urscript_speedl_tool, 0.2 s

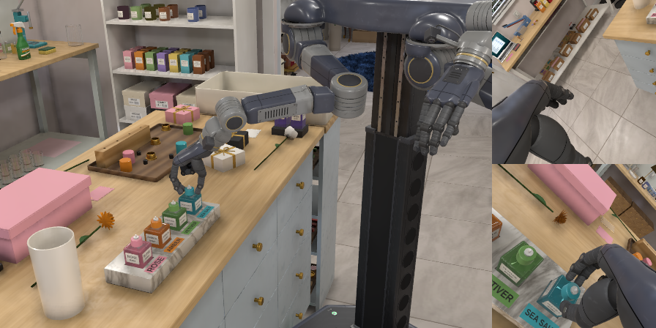R -168 635 1286, -1 100 0, -97 -1 24, 28, tips 15 25 124, 24 69 125, 6 68 125, -10 41 62, -21 40 56. L 350 387 972, 0 100 0, 75 0 66, 96, tips 15 12 123, 21 -106 124, 4 -106 125, -13 -107 122, -28 -104 102. Base. Camera 737, -1 40 91, 100 3 0

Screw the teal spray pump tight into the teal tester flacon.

speedl(in_tool([-0.004, -0.001, 0.001, 0.02, 0.03, -1.36]), a=5) # right
rq_move(180) # right
set_thumb([0.000, 0.000, 0.000]) # right
set_index([0.000, 0.000, 0.000]) # right
set_middle([0.000, 0.000, 0.000]) # right
set_ring([0.000, 0.001, 0.006]) # right
set_little([-0.002, 0.000, 0.007]) # right
speedl(in_tool([0.000, -0.002, 0.001, 0.00, 0.00, 0.00]), a=5) # left
rq_move(0) # left
set_thumb([0.000, 0.000, 0.000]) # left
set_index([0.000, 0.000, 0.000]) # left
set_middle([0.000, 0.000, 0.000]) # left
set_ring([0.000, 0.000, 0.000]) # left
set_little([0.000, 0.000, 0.000]) # left
set_base([0.000, 0.000, 0.00])
